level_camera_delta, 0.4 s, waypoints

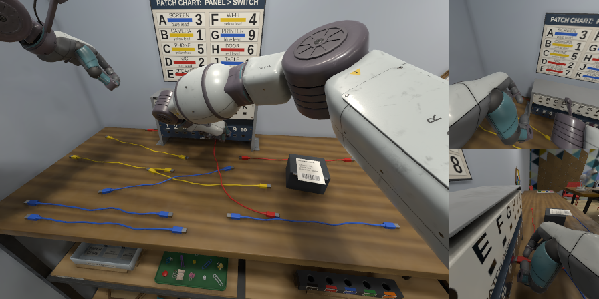R -29 386 658, 15 84 51, 97 -2 -25, 2, tips 24 41 133, 27 70 136, 9 56 79. L -313 142 550, 51 83 24, 41 1 -91, 17, tips 24 -32 133, 26 -85 135, 8 -55 93. Base. Head -5 34. Camera 459, 0 56 83, 100 0 0

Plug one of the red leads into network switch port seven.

R502503511500500500498t504522488i505479485m500500500 L500501501499499500499t500500500i499500500m501500500 B500500500 E500500
